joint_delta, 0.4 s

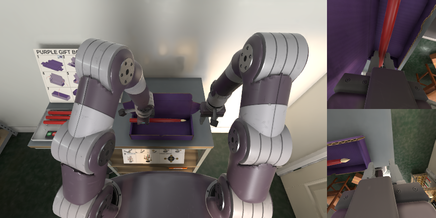R joints 3 34 -2 125 1 22 -4, 402 -203 117, 0 1 -100, 0 -100 -1, 40. L joints -21 33 6 123 -61 14 -9, 422 99 98, 24 13 -96, -97 1 -24, 17. Torso joints 706. Base. Head 0 55. Camera 15 0 771, 57 0 -82, 0 -100 0

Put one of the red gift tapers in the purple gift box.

R500500500500500500501501 L479553595387381492643494 B500500500 E500500
